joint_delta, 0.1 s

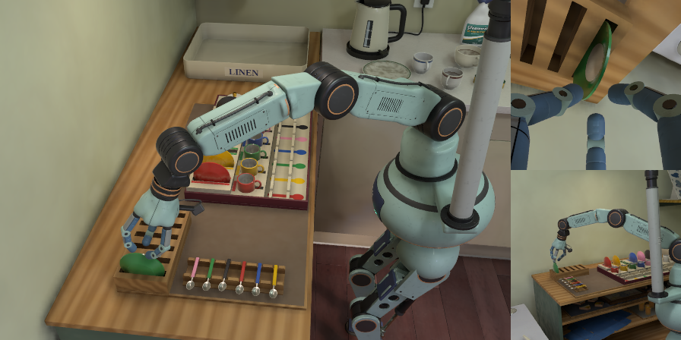R joints -35 55 43 -7 53 -50, 643 442 141, 36 21 -91, 0 97 22, 27, tips 0 -22 147, 19 11 146, -18 11 147. Torso joints 304. Base. Camera 315 1126 940, 9 -77 -63, -99 -12 0

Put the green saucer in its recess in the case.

R501505495501499499499t500500499i500500500m500500500
